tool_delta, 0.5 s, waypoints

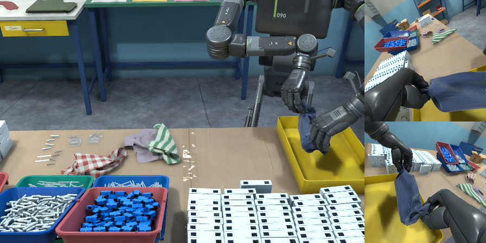R 403 675 1140, 24 94 -25, -73 0 -68, 0, tips 14 43 123, 22 57 126, 5 54 124, -12 51 122, -27 53 109. L 406 672 946, -4 99 17, 98 0 19, 0, tips 18 -42 123, 22 -57 126, 4 -54 125, -12 -49 122, -27 -51 109. Base. Camera 808, -1 53 85, 100 1 0

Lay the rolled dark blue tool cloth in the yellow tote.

R538457528502493492500t502506498i499493498m500500500r500500500l500500500 L480565519500489492500t500480491i498515494m500506497r500500500l500500500 B500500500
